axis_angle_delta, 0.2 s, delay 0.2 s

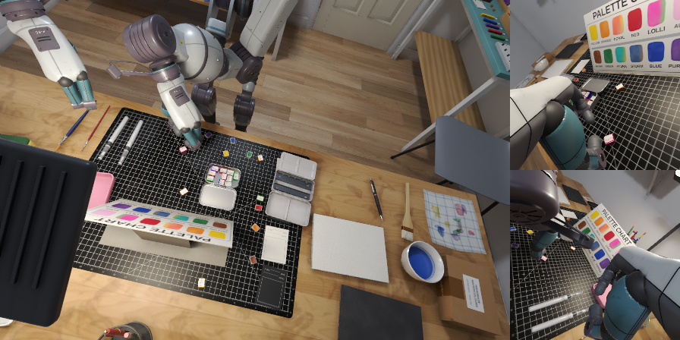R 606 -217 159, 1 0 -100, 70 71 1, 8, tips 24 38 133, 26 78 136, 9 54 93. L 576 -2 56, 2 3 -100, -55 -83 -3, 11, tips 24 -36 133, 26 -81 135, 9 -54 93. Base. Camera 948 177 654, -49 5 -87, -21 96 17

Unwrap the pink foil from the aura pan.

right position: 0.0 0.0 0.0; gripper: 0.7; thumb: 0.0 0.0 0.0; index: 0.0 0.0 0.0; middle: 0.0 0.0 0.0
left position: 0.2 -0.1 -1.0; rotation: -0.11 0.05 -0.99 1.5; gripper: 1.1; thumb: 0.0 0.0 0.0; index: 0.0 0.0 0.0; middle: 0.0 0.0 0.0
base: 0.0 0.0 0.0
